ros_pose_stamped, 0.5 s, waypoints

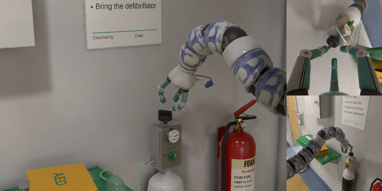R 675 472 1182, 40 38 -84, -88 41 -23, 37, tips 0 -26 147, 23 13 146, -23 14 147. Camera -642 304 1492, 96 20 -21, 20 -98 -2
pose: {position: {x: 0.6754, y: 0.4725, z: 1.1818}, orientation: {x: -0.542, y: 0.790, z: 0.047, w: 0.282}}
gripper: {position: 0.0369}
thumb: {thumb_x: 0.0000, thumb_y: -0.0261, thumb_z: 0.1469}
index: {index_x: 0.0227, index_y: 0.0132, index_z: 0.1462}
middle: {middle_x: -0.0231, middle_y: 0.0137, middle_z: 0.1467}

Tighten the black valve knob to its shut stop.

pose: {position: {x: 0.6979, y: 0.4932, z: 1.1838}, orientation: {x: -0.594, y: 0.775, z: 0.040, w: 0.213}}
gripper: {position: 0.0371}
index: {index_x: 0.0228, index_y: 0.0132, index_z: 0.1462}
